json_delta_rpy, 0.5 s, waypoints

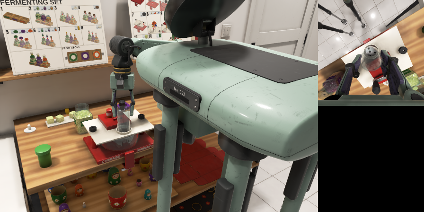R 428 126 183, -8 5 -100, 51 86 0, 50. Base. Camera -376 470 632, 76 -48 -44, -52 -85 3

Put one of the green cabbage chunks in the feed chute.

{"arm": {"position": {"x": 0.0, "y": 0.0, "z": -1.0}, "rotation": {"roll": 0.0, "pitch": 0.0, "yaw": 0.2}, "grip": 0.51}}
